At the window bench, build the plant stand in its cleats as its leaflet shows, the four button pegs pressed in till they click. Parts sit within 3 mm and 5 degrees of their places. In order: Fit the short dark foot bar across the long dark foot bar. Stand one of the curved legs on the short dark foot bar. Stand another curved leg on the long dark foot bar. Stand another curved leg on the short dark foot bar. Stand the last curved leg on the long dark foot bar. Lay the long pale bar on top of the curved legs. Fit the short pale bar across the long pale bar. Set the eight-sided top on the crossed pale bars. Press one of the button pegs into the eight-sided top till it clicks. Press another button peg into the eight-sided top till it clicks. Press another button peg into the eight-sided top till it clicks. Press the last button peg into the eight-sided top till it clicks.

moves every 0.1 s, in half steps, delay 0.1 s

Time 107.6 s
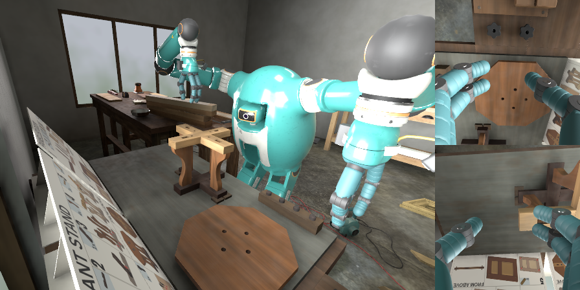C521 R473534462500600500566500425057t500462646i512537646m488536647e439507518 L555553319500600500425500434039t500528645i512472647m488472646e607513370

B499534500
B500535500
B500536500
B500536500
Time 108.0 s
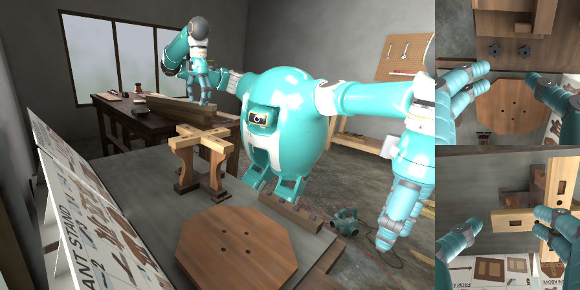C521 R484534451500600500566500425057t500462646i512537646m488536647e449507506 L566553308500600500425500434039t500528645i512472647m488472646e618513358

B500536500
B500535500
L500500500 B500533500
B499531500
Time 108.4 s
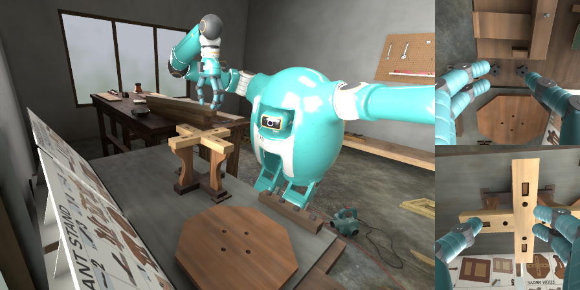C521 R494534439500600500566500425057t500462646i512537646m488536647e460507495 L577553296500600500425500434039t500528645i512472647m488472646e628513347

B499529500
B500525500
B500521500
B500517500
